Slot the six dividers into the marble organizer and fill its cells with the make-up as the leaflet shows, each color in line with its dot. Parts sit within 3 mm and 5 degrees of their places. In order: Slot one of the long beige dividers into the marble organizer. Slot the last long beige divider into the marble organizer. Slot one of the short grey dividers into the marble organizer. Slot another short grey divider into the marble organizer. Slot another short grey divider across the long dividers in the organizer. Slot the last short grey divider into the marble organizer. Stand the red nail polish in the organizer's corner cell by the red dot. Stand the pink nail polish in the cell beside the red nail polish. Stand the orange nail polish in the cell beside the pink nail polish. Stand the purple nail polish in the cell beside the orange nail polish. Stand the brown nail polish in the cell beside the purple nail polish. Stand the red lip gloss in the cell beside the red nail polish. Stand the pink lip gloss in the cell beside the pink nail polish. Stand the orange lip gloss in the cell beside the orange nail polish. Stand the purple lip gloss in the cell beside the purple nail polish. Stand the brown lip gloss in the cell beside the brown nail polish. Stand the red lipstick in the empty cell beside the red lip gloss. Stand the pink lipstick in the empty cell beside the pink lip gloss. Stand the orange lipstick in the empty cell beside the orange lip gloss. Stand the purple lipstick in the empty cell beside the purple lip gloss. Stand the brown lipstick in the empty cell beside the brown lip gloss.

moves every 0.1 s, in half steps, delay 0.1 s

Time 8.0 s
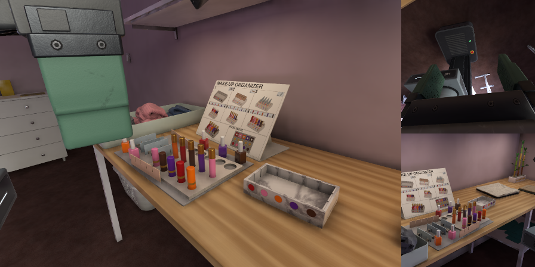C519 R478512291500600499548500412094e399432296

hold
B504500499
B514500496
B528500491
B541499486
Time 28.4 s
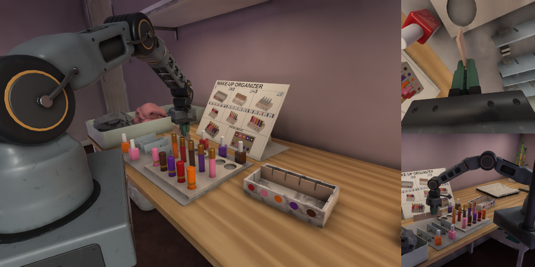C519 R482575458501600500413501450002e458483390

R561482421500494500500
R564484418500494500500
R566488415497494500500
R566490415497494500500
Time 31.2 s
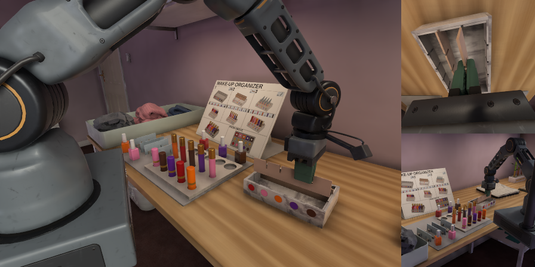C519 R559572357500600499430500428002e498465339

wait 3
R500506500500502500500
R500512500
R500514500500502500500
R500510500
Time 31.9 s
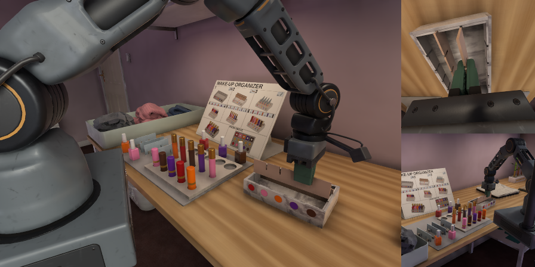C519 R559573357500600499430500429002e498466339

R500506500
R500504500
R500504500
R500504500
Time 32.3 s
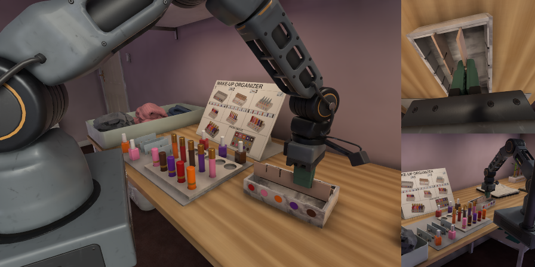C519 R559575357500600499429500429002e499467339

hold
hold
hold
R500510500
R500520500
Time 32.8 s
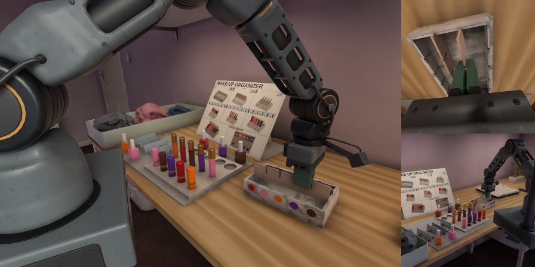C519 R559575357500600499429500429002e499467339

R500526500
R500526500
R500522500
R500516500
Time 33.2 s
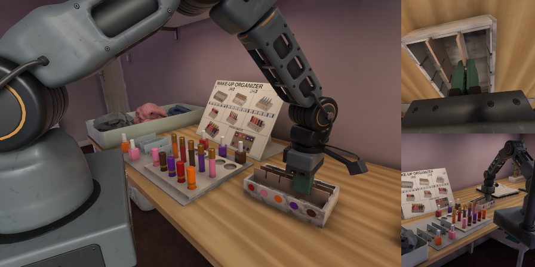C519 R559580357500600499429500429002e501470340

hold
hold
R500502500500500500512
hold
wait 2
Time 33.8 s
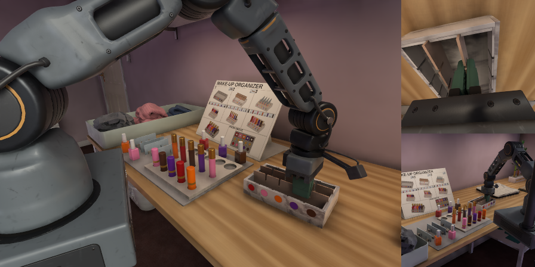C519 R559582357500600499430500429002e502472340

hold
hold
hold
hold
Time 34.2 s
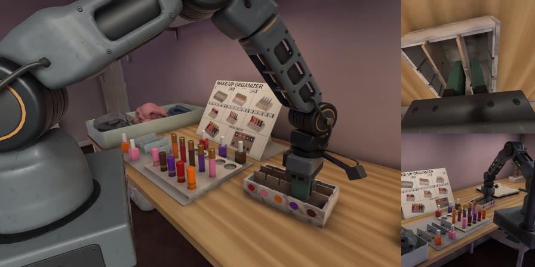C519 R559582357500600499430500429014e502472340

R500492500
R500480500
R497464500500498500500
R496450502502494501500
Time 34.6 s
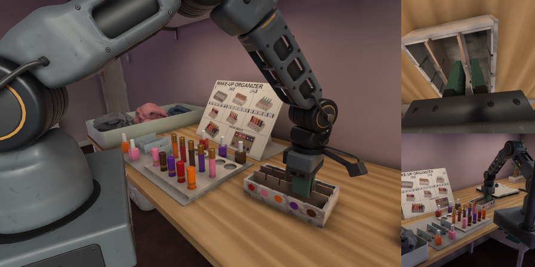C519 R559579357500600499430500429014e501471340

R488440511503488503500
R474436523503480505500
R454442540503476505500
R439450553505472507500
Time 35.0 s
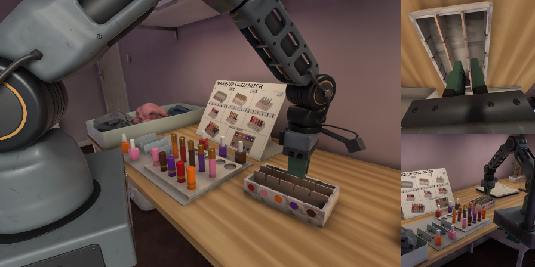C519 R555567361498600501438500422014e496463339

R426464563504470508500
R422476568504470508500
R418486573505470509500
R417492571505470509500
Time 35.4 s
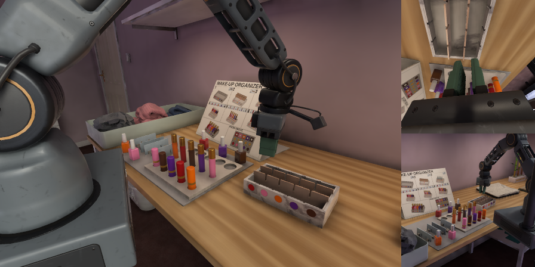C519 R540560374493600503456500410014e487455343

R417498571502470510500
R417500571502470510500
R417502571502470510500
R417502571502470510500
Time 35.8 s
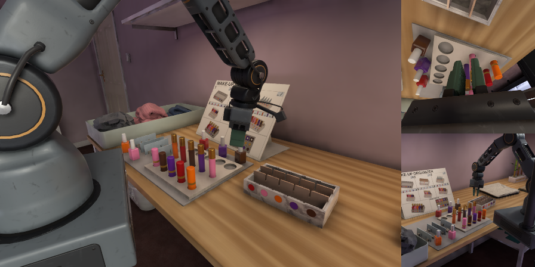C519 R522559390485599503477499403014e480452350

R417500571502470510500
R417500571502470510500
R418500570501470508500
R418502570500470510500
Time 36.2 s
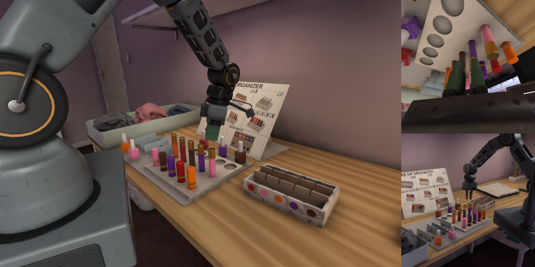C519 R504559405479598500499500400014e473452358

R418502570500470510500
R418500570500472510500
R418500570498470509500
R418500570498470509500
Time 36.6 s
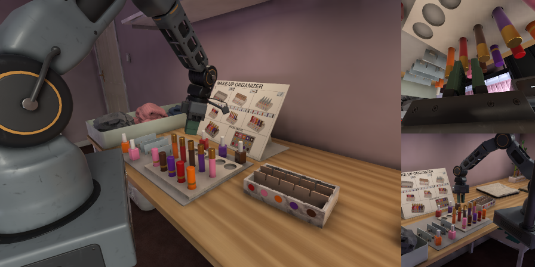C519 R487559420473596493521499402014e467455367

R419502568498470509500
R419502568498470509500
R419506568497470510500
R419512568497472510500
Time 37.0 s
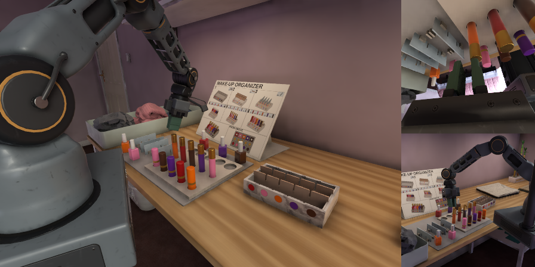C519 R469560435470594485543499409014e460462377

R423520564497472507500
R429526559497472507500
R443532549498476506500
R458538536498482506500
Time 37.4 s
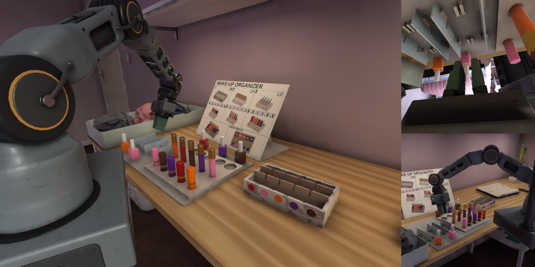C519 R455564447468592476558499419014e453474387

R476538520497488503500
R490536510499494502500
R497526503
R499514502
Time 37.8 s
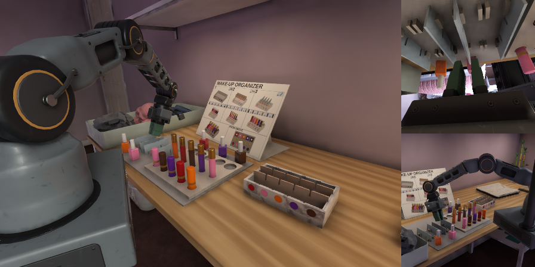C519 R449572452469591471566499425014e450486392

R500506500
hold
hold
hold
hold
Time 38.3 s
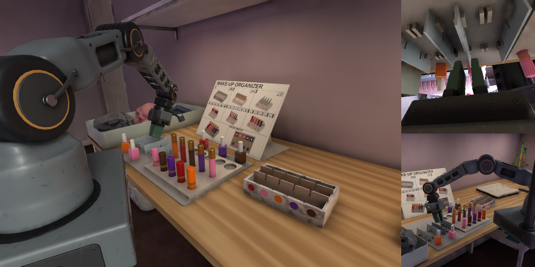C519 R449574452469591472566499425014e450487393

R500508500
R500516500
R500522500
R500524500
R500522500
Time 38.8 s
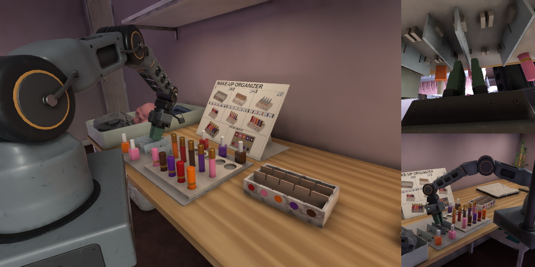C519 R449576452469591472566499425014e450489393

R500514500
hold
hold
hold
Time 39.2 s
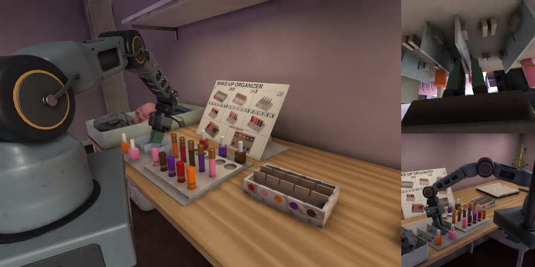C519 R449580452469591472566499425014e450491394

R500500500500500500486
hold
hold
hold
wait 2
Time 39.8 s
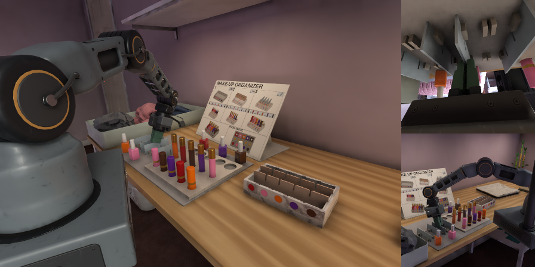C519 R449580452469591472566499425002e450491394

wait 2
R501492498
R501480498
R500464500
R500448500
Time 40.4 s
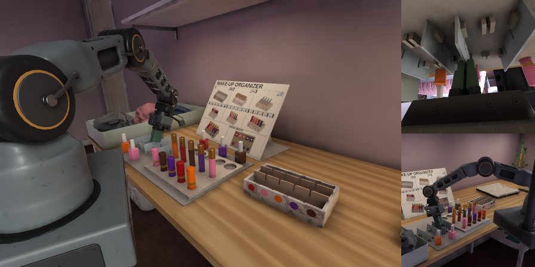C519 R449578452469591472566499425002e450490394

R501432498
R505424494
R517424485500498500500
R533430475
